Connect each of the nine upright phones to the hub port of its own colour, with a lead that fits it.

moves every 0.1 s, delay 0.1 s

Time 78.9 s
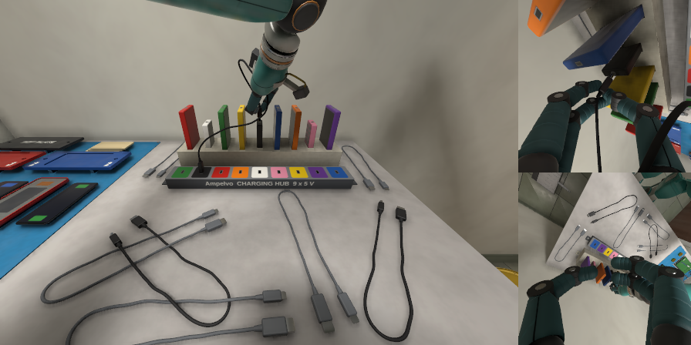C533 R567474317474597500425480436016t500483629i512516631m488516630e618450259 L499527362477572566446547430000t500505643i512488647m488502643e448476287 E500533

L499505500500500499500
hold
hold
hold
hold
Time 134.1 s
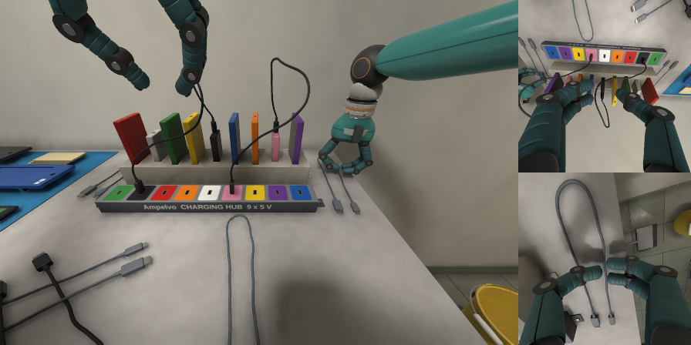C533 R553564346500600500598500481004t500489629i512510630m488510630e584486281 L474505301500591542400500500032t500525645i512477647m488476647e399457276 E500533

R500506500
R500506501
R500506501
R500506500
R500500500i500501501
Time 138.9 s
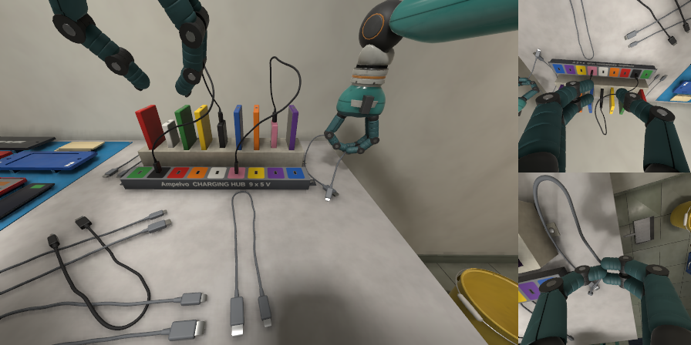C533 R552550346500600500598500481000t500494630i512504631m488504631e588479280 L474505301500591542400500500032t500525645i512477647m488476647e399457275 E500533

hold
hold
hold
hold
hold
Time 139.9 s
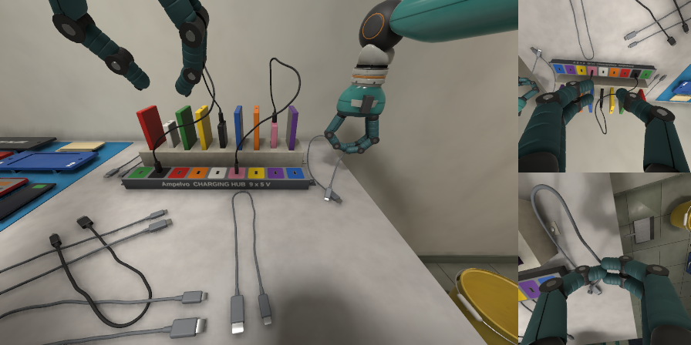C533 R552549346500600500598500481000t500494630i512504631m488504631e588479281 L474505301500591542400500500032t500525645i512477647m488476647e399457276 E500533

R500470498500494501500
R500460495500487503500
R499451491501476506500
R499447485502466508500
R499447478504457509500e528478486
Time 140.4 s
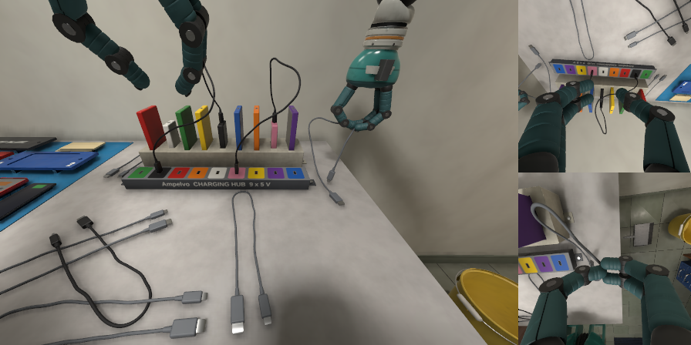C533 R552532344495600500600505501000t500494630i512503631m488504631e593472279 L474505301500591542400500500032t500525645i512477647m488476647e399457276 E500533

R497450473506451510500e529480483
R496453468508449511500
R495455466510449512500
R493457465513449511500
R489458465515450511500
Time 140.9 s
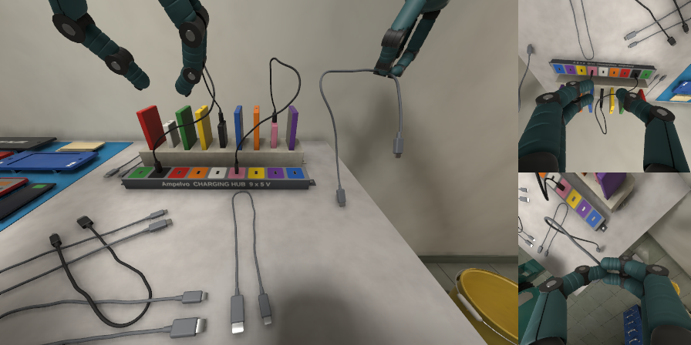C533 R550505329476597501561514578000t500494630i512503631m488504631e608463270 L474505301500591542400500500032t500525645i512477647m488476647e399457276 E500533

R482459468516450511500
R476461473518451511500e505495495
R468464480521452511500
R460468488523453511500
R454476497525454511500
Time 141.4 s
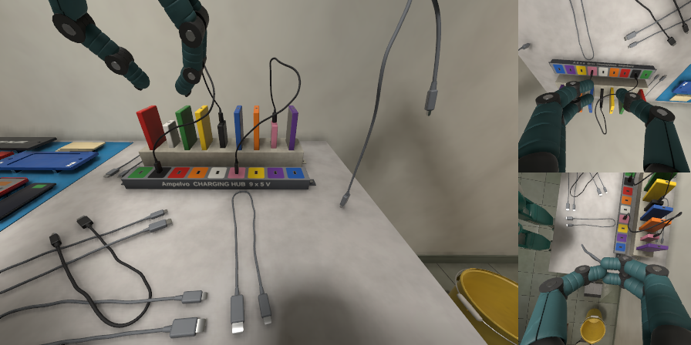C533 R538483314456590501475486596000t500494630i512503631m488504631e614460265 L474505301500591542400500500032t500525645i512477647m488476647e399457276 E500533

R451482505526456511500
R454489510525462510500
R460492512523468509500
R472494511518477507500
R482493510512486505500 L501501500
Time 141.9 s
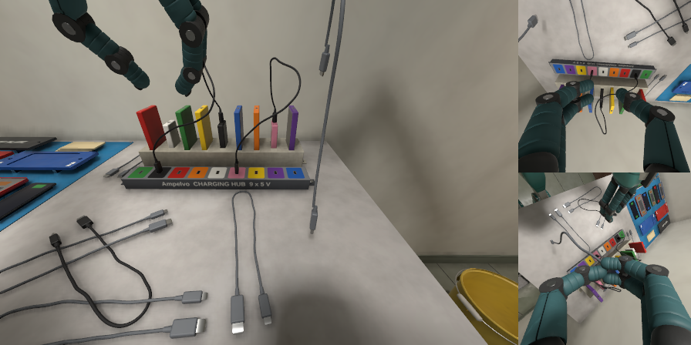C533 R514474316439579500427444540000t500494630i512503631m488504631e600466276 L474505301500591542400500500032t500525645i512477647m488476647e399457276 E500533

R492489509506493502500 L507504502503501499500
R498485508502498501500 L515508505507503499500
R500483508 L527515509514505499500
R500483509 L537521512519507498500
R501483509 L543525514522508497500
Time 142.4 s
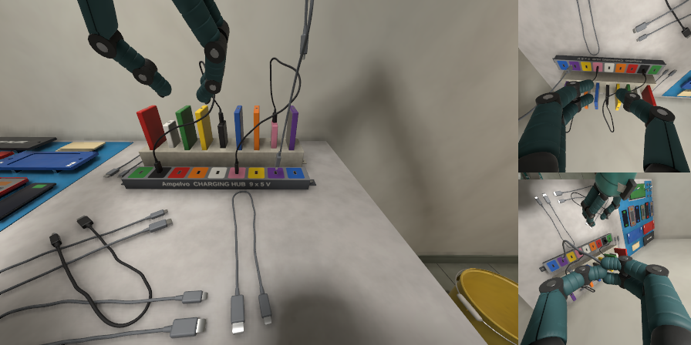C533 R509468321436576500426437523000t500494630i512503631m488504631e594464279 L480508303503586551400501504032t500525645i512477647m488476647e404461279 E500533

R501482509e492484502 L545526515523508497500
R500482508 L545525515523507498500
R500484508 L542523514522506498500
R500489506 L532519510517505499500
R500492504 L521512507511504499500
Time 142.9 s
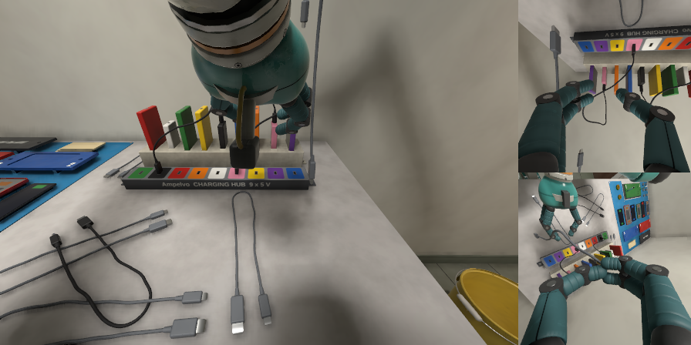C533 R509459326436576500426437523000t500494630i512503631m488504631e589456280 L504521311515559580402501518032t500525645i512477647m488476647e424475285 E500533

L510506503506502499500
hold
R500500500
hold
hold
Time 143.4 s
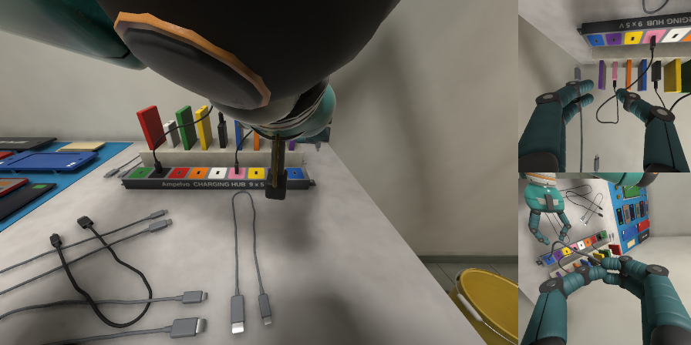C533 R509457327436577501426437523000t500494630i512503631m488504631e588455281 L510524313519550585402500521032t500525645i512477647m488476647e429479286 E500533

hold
hold
hold
hold
hold
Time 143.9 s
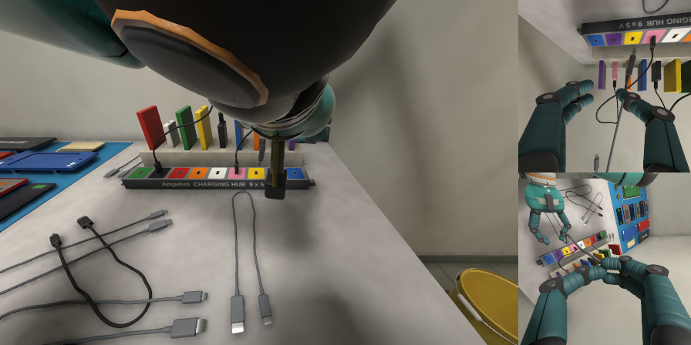C533 R509457327436577501426437523000t500494630i512503631m488504631e588455281 L510524313519550585402500521032t500525645i512477647m488476647e429479286 E500533

hold
hold
hold
hold
hold
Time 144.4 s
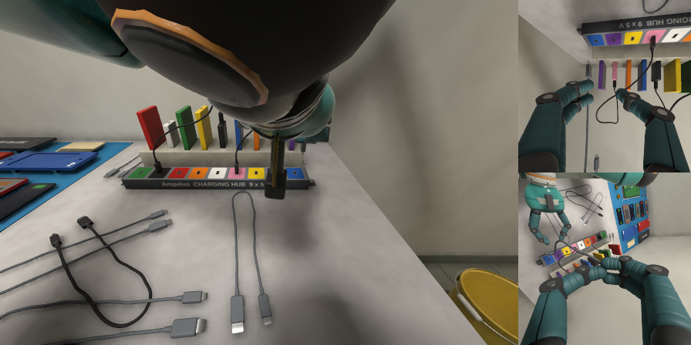C533 R509457327436577501426437523000t500494630i512503631m488504631e588455281 L510524313519550585402500521032t500525645i512477647m488476647e429479286 E500533

hold
hold
hold
hold
hold
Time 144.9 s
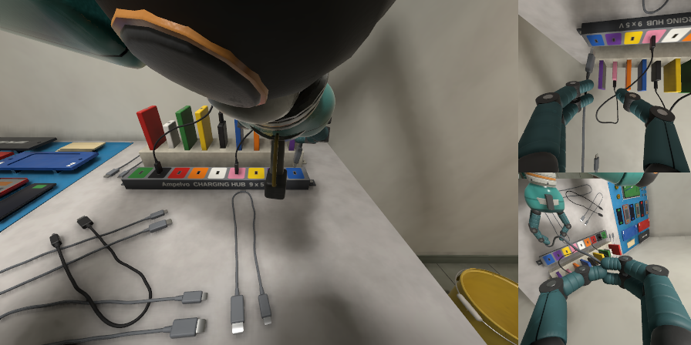C533 R509457327436577501426437523000t500494630i512503631m488504631e588455281 L510524313519550585402500521032t500525645i512477647m488476647e429479286 E500533

hold
hold
hold
hold
hold
